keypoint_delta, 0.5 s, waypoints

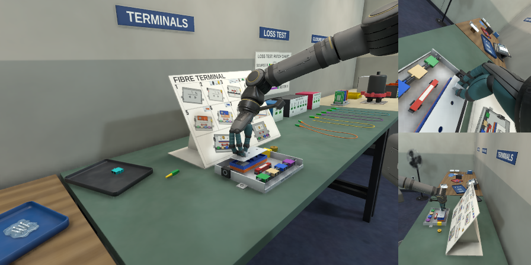R 114 234 613, 6 100 -5, -79 1 -61, 6, tips 13 29 104, 20 47 106, 6 49 105. Base. Camera 292, -1 27 96, 100 5 0

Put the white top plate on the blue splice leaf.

R500511500495500496505500504t503518494i497488496m499494497 B500500500
